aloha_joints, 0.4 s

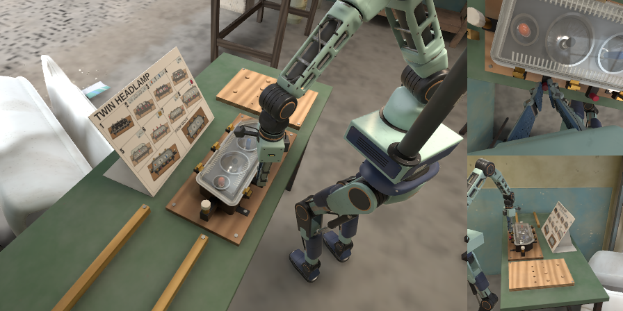R joints -68 37 19 103 -17 42 33, 96 488 78, 0 0 -100, 88 -47 0, 14. Torso joints 393. Base. Camera -310 866 765, 56 -37 -74, -49 -87 6
[-1.184, 0.650, 0.326, 1.800, -0.288, 0.741, 0.577, 0.10, 0.393, 0.000, 0.000, 0.000]

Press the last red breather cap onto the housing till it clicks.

[-1.192, 0.683, 0.316, 1.794, -0.298, 0.719, 0.583, 0.00, 0.392, 0.000, 0.000, 0.000]
